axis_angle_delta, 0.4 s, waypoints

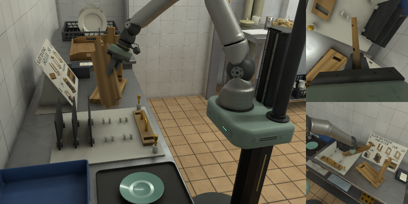R 549 -233 207, 47 11 -88, 71 54 45, 18. Base. Camera 671 949 650, -24 -86 -45, -97 25 2

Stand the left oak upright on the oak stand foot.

position: -1.0 -7.8 1.1; rotation: -0.78 -0.49 0.40 26.0; gripper: 0.0
base: 0.0 0.0 0.0
